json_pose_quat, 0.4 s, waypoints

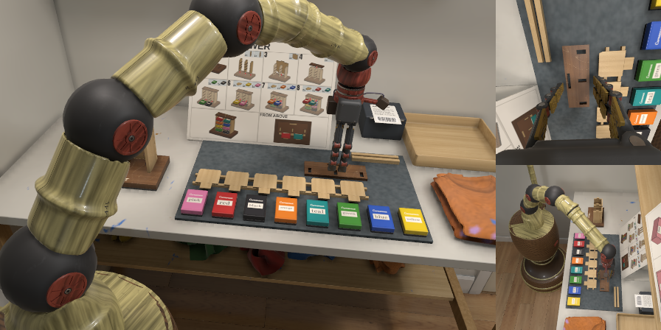R 710 -252 60, -1 2 -100, -94 -33 0, 66. Base. Camera -203 -417 662, 74 34 -58, 43 -90 3
{"arm": {"position": [0.710, -0.252, 0.060], "rotation": [0.004, -0.815, 0.579, 0.008], "gripper": 0.066}, "base": [0.000, 0.000, 0.000]}

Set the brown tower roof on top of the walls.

{"arm": {"position": [0.713, -0.255, 0.053], "rotation": [0.002, -0.818, 0.576, 0.002]}}
